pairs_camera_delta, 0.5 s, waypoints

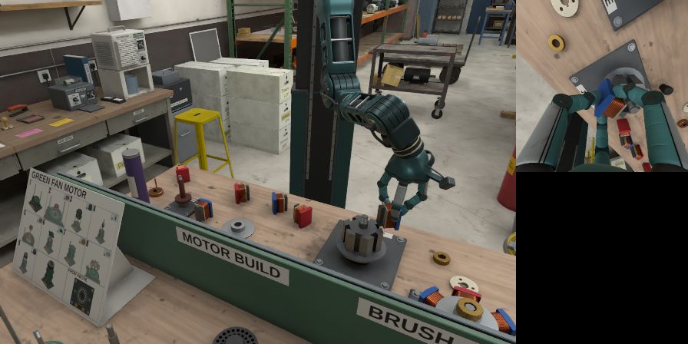R 327 90 811, -3 88 47, -100 -2 -1, 25, tips 0 -10 150, 23 13 151, -23 13 151. Base. Camera 1383, -3 -88 -47

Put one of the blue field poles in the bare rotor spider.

position x=+1 y=+12 z=+8 rotation rx=-0.2 ry=-0.3 rz=+0.3 grip=-15 thumb thumb_x=+0 thumb_y=+24 thumb_z=-16 index index_x=-36 index_y=-21 index_z=-26 middle middle_x=+35 middle_y=-21 middle_z=-25 | base forward=+0 left=+0 turn_left=+0.0
